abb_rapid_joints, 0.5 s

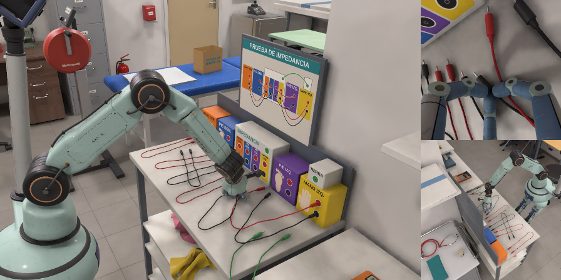R joints 15 38 98 -114 -33 -113, 586 -46 865, 42 37 -83, -61 -56 -56, 6, tips 0 -14 131, 11 5 132, -7 2 132. Torso joints 258. Camera -59 -963 1677, 44 77 -47, 87 -49 1
MoveAbsJ [15.2,37.8,98.1,-114.2,-32.8,-113.3], vmax, fine, tool0;
g_MoveTo 6.3;
Set_thumb [0.0,-13.6,130.7];
Set_index [11.3,4.8,131.5];
Set_middle [-7.3,2.4,132.4];
Set_torso [257.7];

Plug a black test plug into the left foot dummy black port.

MoveAbsJ [15.3,35.3,98.2,-117.3,-34.0,-109.7], vmax, fine, tool0;
g_MoveTo 0.0;
Set_thumb [0.0,-10.6,130.5];
Set_index [6.1,3.8,128.5];
Set_middle [-1.2,1.2,128.2];
